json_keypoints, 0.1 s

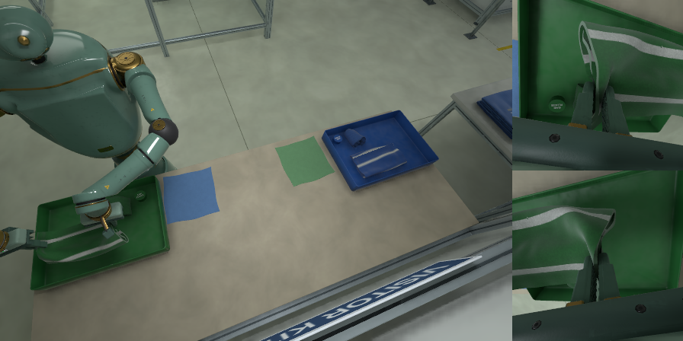R 513 -218 239, -1 21 -98, 0 -98 -21, 5. L 514 10 239, -1 -22 -98, 0 -98 22, 12. Base. Camera 882 400 1094, -42 19 -89, 34 94 4
{"right": {"points": [514.4, -243.6, 355.9, 513.3, -205.9, 241.3, 513.3, -230.7, 236.0]}, "left": {"points": [514.6, 36.4, 356.6, 513.7, -5.2, 242.9, 513.7, 26.0, 236.0]}, "base": [0.0, 0.0, 0.000]}

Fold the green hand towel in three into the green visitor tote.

{"right": {"points": [514.5, -242.3, 356.3, 513.4, -205.7, 241.4, 513.4, -228.8, 236.5]}, "left": {"points": [514.6, 37.6, 356.6, 513.8, -1.6, 242.4, 513.8, 24.9, 236.5]}, "base": [0.1, -5.5, 0.000]}
